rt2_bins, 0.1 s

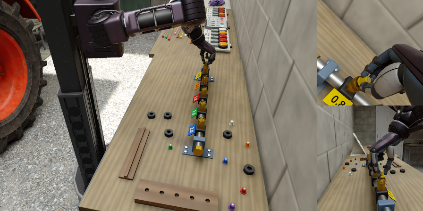R 519 40 970, 0 0 -100, 98 -21 0, 6, tips 12 29 104, 20 47 106, 5 47 105, -8 34 50, -18 34 45. Base. Camera 189 -998 1495, 7 80 -60, 100 -9 0

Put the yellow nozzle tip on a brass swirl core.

0 128 128 127 128 128 128 255 128 128 128 128 128 128 128 128 128 128 128 128 128 128 128 128 128 128
